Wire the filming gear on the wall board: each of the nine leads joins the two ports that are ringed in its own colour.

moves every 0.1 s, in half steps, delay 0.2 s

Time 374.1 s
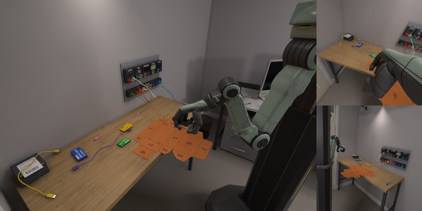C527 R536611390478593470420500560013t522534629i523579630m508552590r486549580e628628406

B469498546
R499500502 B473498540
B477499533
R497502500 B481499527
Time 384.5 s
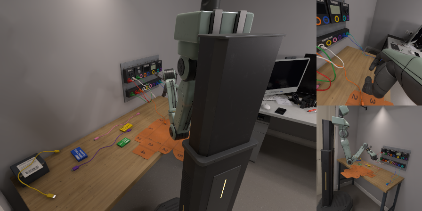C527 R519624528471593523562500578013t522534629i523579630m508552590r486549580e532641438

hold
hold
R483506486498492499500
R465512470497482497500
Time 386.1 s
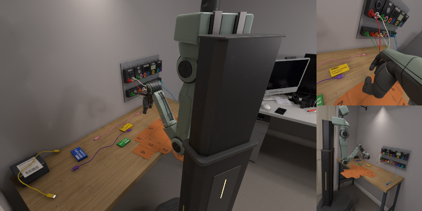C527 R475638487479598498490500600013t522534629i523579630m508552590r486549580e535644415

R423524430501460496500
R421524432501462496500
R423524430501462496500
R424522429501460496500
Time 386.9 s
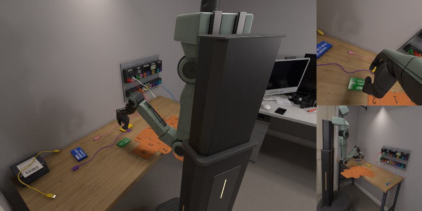C527 R442649455492599493436500577013t522534629i523579630m508552590r486549580e533644413

R429516423499460502500
R429514423499462502500
R429512420497462503500
R430512418497460503500
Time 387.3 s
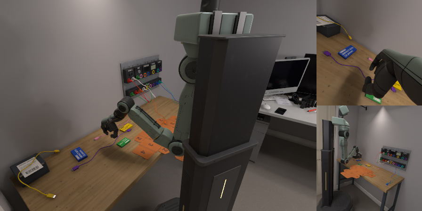C527 R427652437495599491416501554013t522534629i523579630m508552590r486549580e527644414

R430512418497460503500
R431512421495460503500
R431512421495460503500
R431512421496462502500
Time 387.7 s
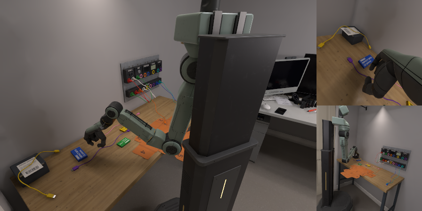C527 R412655419497599488404501526013t522534629i523579630m508552590r486549580e517642413

R430512418496462502500
R430510418496460502500
R429510420497460503500
R431512421496462502500
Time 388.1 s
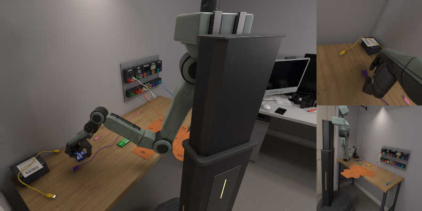C527 R397658401502599486400501496013t522534629i523579630m508552590r486549580e504638412

R430512418496462502500
R430510418496462502500
R434510424496464502500
R437510429496464502500
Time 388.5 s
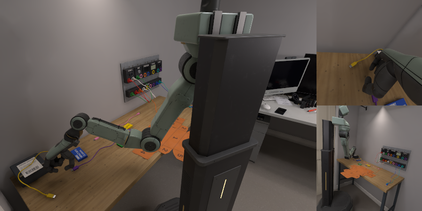C527 R382661382506599485406501467013t522534629i523579630m508552590r486549580e488631409

R449512443497462500500
R463516460497460500500
R480518480496462502500
R491520495496464502500
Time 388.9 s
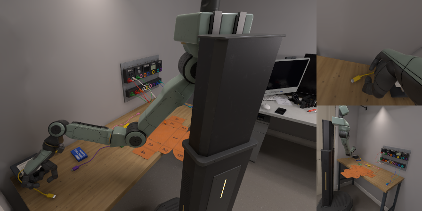C527 R372665369512598486420501441013t522534629i523579630m508552590r486549580e472619406

R497520500497464500500
R499520502497464497500
R499518502498468499500
R497516500498474499500
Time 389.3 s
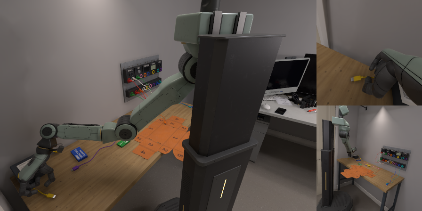C527 R371670369516598488440500420013t522534629i523579630m508552590r486549580e462609407

R500510500498484499500
hold
hold
hold
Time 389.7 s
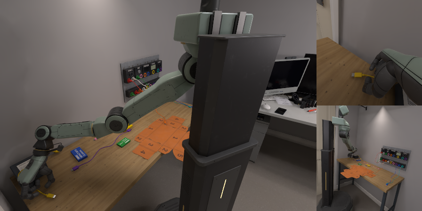C527 R371672369518598490451500413013t522534629i523579630m508552590r486549580e456602407

R517508493500488500500
R533516486500478500500
R533524486500478500500
R526528491500484500500
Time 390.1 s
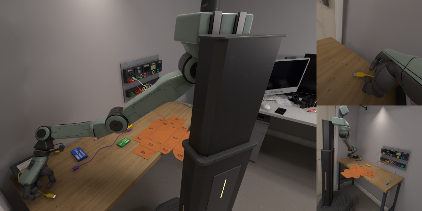C527 R375674367519598491458500409013t522534629i523579630m508552590r486549580e456602407

R514528496500492500500
R503524500
R500512500
hold
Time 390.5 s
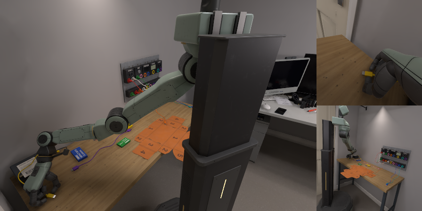C527 R378679366520598493465500406012t523534628i523579630m508552590r486549580e455601406

Ri500500501
hold
Rt499501501i500499501
R502510501t499504501i500496501
hold
Ri500496501
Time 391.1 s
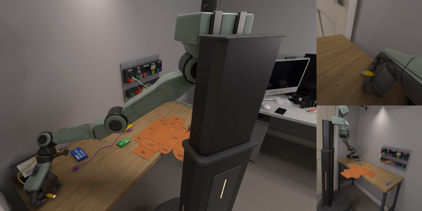C527 R378679366519598493465500406012t523534628i523578630m508552590r486549580e455600406

Ri500495500
R503510500t499502500
Ri500495500
Rt499500501i500500501
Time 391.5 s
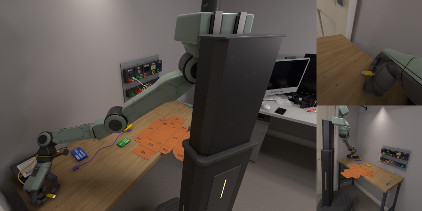C527 R378679366519598493465500406006t523538628i524573630m508552590r486549580e455600406

Rt501509497i502491496m500500498r500500498
Rt502520490i504481488m500500496r500500496
Rt504528484i506474482
Ri505476484m500500496r500500496
